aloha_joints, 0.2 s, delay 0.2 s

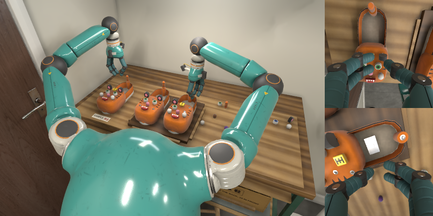R joints 121 57 -68 92 104 -102 91, 517 -114 136, 0 0 -100, 90 -44 0, 16, tips 0 -17 146, 12 16 146, -12 16 146. L joints 125 70 -73 76 -76 108 -65, 566 283 187, 0 1 -100, -19 -98 0, 16, tips 0 17 146, 12 -16 147, -12 -16 146. Torso joints 394. Base. Camera -271 -163 678, 76 20 -62, 23 -97 -3
[2.175, 1.228, -1.270, 1.326, -1.328, 1.883, -1.127, 0.12, 0.000, 0.017, 0.146, 0.012, -0.016, 0.147, -0.012, -0.016, 0.146, 2.112, 0.987, -1.186, 1.605, 1.819, -1.776, 1.590, 0.13, 0.000, -0.017, 0.146, 0.012, 0.016, 0.146, -0.012, 0.016, 0.146, 0.394, 0.000, 0.000, 0.000]

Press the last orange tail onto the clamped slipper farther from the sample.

[2.176, 1.229, -1.270, 1.325, -1.328, 1.884, -1.128, 0.13, 0.000, 0.017, 0.146, 0.012, -0.016, 0.147, -0.012, -0.016, 0.146, 2.026, 1.107, -1.215, 1.494, 1.757, -1.745, 1.571, 0.13, 0.000, -0.017, 0.146, 0.012, 0.016, 0.146, -0.012, 0.015, 0.146, 0.394, 0.000, 0.000, 0.000]
